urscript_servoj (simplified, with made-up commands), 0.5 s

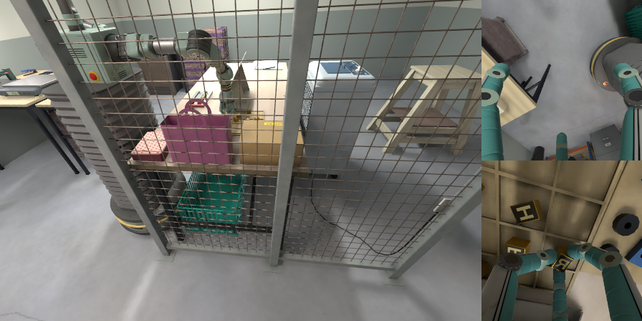R joints 66 105 -104 103 -109 61 83, 199 -616 30, 0 0 -100, 20 98 0, 20, tips 0 -15 143, 18 6 145, -18 6 145. L joints 91 -15 75 97 -45 -132 55, 467 414 270, 0 0 -100, 0 -100 0, 142, tips 0 82 147, 71 -41 147, -71 -41 147. Torso joints 356. Base. Camera -905 -906 579, 76 16 -63, 17 -98 -5
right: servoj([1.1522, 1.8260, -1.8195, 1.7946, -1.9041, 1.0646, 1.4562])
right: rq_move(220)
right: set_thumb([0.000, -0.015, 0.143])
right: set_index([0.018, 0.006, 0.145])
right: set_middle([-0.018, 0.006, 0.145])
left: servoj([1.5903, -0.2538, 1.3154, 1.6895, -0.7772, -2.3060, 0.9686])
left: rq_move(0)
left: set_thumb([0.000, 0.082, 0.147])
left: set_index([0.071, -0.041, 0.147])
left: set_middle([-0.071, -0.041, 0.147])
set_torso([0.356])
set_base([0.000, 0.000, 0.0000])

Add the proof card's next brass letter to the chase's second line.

right: servoj([1.1275, 1.8995, -1.6946, 1.9198, -1.9535, 1.1877, 1.3883])
right: rq_move(246)
right: set_thumb([0.000, -0.008, 0.139])
right: set_index([0.000, 0.001, 0.135])
right: set_middle([0.001, 0.000, 0.136])
